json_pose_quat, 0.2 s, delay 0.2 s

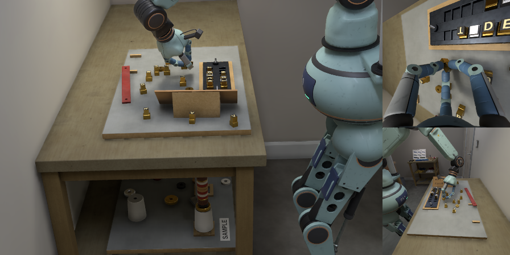R 466 -58 64, -34 -50 -79, 45 65 -61, 12, tips 0 -14 145, 13 5 146, -12 6 146. Base. Camera 390 1538 722, 4 -87 -49, -100 -2 -4
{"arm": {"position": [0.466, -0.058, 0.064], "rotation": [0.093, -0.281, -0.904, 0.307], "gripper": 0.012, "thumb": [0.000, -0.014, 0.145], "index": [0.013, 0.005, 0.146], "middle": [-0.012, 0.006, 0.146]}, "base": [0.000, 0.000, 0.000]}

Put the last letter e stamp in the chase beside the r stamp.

{"arm": {"position": [0.466, -0.056, 0.067], "rotation": [0.041, -0.364, -0.877, 0.311], "gripper": 0.000, "thumb": [0.000, -0.014, 0.144], "index": [0.007, 0.004, 0.143], "middle": [-0.006, 0.005, 0.143]}}
